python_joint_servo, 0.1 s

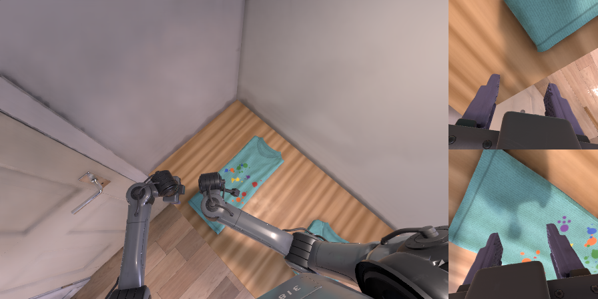R joints -1 -6 -37 84 54 -84 -81, 353 -41 92, 0 1 -100, 90 -44 0, 60. L joints 12 5 -22 75 -60 -80 -36, 418 96 91, 0 0 -100, -90 44 0, 60. Torso joints 651. Base. Camera 210 -24 958, 33 -16 -93, -43 -90 0
right.servo_j([-0.021, -0.102, -0.648, 1.464, 0.948, -1.462, -1.416])
right.gripper.move(0.060)
left.servo_j([0.218, 0.079, -0.381, 1.305, -1.047, -1.397, -0.625])
left.gripper.move(0.060)
torso.move(0.651)
base.move(0.000, 0.000, 0.000)

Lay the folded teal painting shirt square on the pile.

right.servo_j([-0.020, -0.100, -0.651, 1.463, 0.950, -1.462, -1.415])
left.servo_j([0.217, 0.078, -0.380, 1.307, -1.048, -1.397, -0.625])
base.move(0.008, 0.016, -0.120)
